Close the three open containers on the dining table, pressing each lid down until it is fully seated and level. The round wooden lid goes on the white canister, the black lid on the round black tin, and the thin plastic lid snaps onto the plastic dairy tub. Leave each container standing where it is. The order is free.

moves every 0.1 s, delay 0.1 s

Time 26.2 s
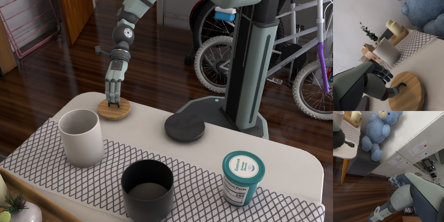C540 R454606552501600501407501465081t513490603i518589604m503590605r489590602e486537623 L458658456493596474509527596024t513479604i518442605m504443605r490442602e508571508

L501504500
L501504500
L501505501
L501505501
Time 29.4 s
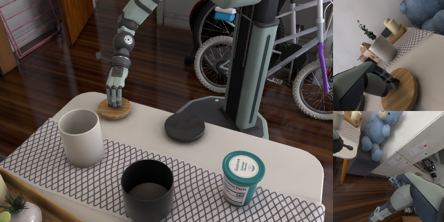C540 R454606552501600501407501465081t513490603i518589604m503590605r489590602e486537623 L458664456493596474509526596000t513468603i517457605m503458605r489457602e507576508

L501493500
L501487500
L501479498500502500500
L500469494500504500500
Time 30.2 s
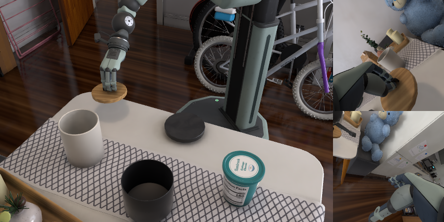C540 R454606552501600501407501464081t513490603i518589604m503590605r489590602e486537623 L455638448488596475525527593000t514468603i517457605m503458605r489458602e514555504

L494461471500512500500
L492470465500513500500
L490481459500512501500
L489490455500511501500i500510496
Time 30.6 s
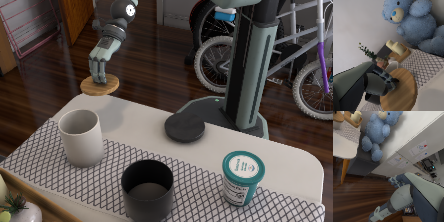C540 R454606552501600501407501464081t513490603i518589604m503590605r489590602e486537623 L451627431484596478542527587000t513467604i516456605m503458605r489458602e521550495

L489497454500511500500
L490499456500511500500
L491499461500509501500
L493499468500507501500
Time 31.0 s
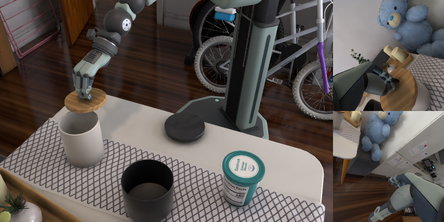C540 R454606552501600501407501464081t513490603i518589604m503590605r489590602e486537623 L446626414481596481553527580000t513467604i517457605m503458605r489458602e523560483

L495499477500506501500
L497498486500504501500
L499498495
hold
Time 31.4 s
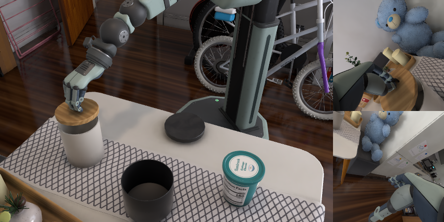C540 R454606552501600501407501464081t513490603i518589604m503590605r489590602e486537623 L444627406480596482558527577000t513467604i517457605m503458605r489458602e523569478

hold
hold
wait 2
L501498504
hold
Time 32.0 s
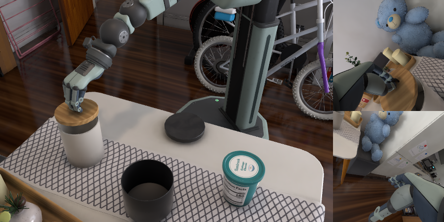C540 R454606552501600501407501465081t513490603i518589604m503590605r489590602e486537623 L444626407479596482558527577000t513467604i517457605m503458605r489458602e523568478

Lt499489495i500509496m500501499
L502499502
hold
hold
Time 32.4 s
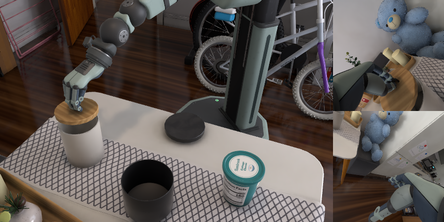C540 R454606552501600501407501465081t513490603i518589604m503590605r489590602e486537623 L444626407479596482558527577000t513468603i518457605m503458605r489458602e523568479

L501500501501500500500
L501503501504500500500
L500504501505500501500
L500504500505500501500
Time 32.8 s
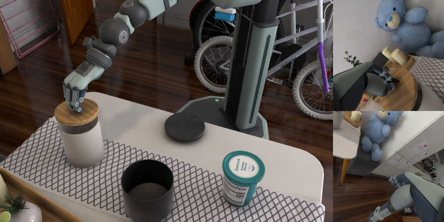C540 R454606552501600501407501464081t513490603i518589604m503590605r489590602e486537623 L444628407479597486558524578000t513468603i518457605m503458605r489458602e523570477

L501504500504500501500
L501503501
L501503502
L502503502500500500500
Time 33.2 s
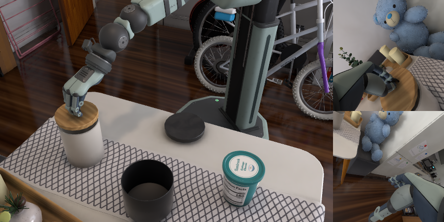C540 R454606552501600501407501464081t513490603i518589604m503590605r489590602e486537623 L443630407478597490558521579000t513468603i518457605m503458605r489458602e523574476

L502503502
L502503502
L501503502
L501503502
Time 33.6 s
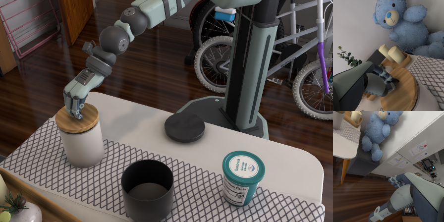C540 R454606552501600501407501465081t513490603i518589604m503590605r489590602e486537623 L443632407478597490558521579000t513468603i518457605m503458605r489458602e523575476

L502502502
L502502503
L502503502
L502504502
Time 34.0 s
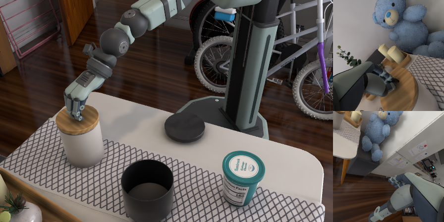C540 R454606552501600501407501465081t513490603i518589604m503590605r489590602e486537623 L443633407478597490558521579000t513468603i518457605m503458605r489458602e523576476

L502505502
L502506502
L502507502
L503508502
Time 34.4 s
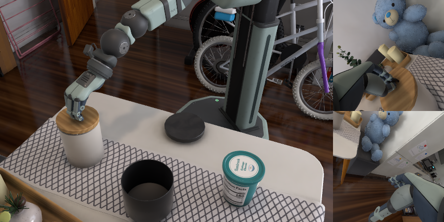C540 R454606552501600501407501465081t513490603i518589604m503590605r489590602e486537623 L443633407478597490558522579000t513467603i518457605m503458605r489458602e523576476

L503508502
L503510502
L503511502
L503512502
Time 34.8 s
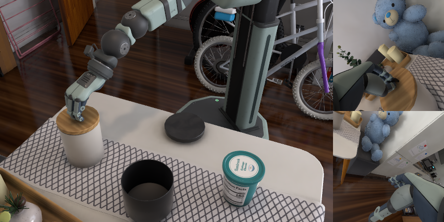C540 R454606553501600501407501465081t513490603i518589604m503590605r489590602e486537623 L443634407478597490558522579000t513467603i518457605m503457605r489457602e523576476

L503512502
L504513502t499491497i499510496m500501501r501503499
L504515502
L504516502
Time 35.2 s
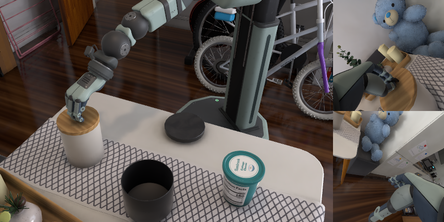C540 R454606553501600501407501464081t513490603i518589604m503590605r489590602e486537623 L443634407477597489558522579000t513467603i518456605m503457605r489457602e523576476

L504518503t501490497i499509497m501504499r500502499
L504519503
L501501499501500499500
hold
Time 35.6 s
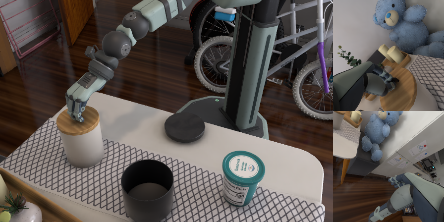C540 R454606553501600501407501464081t513490603i518589604m503590605r489590602e486537623 L444634407478597489558522579000t513466603i517456606m504457605r489458602e523576476

L500502500
hold
hold
hold
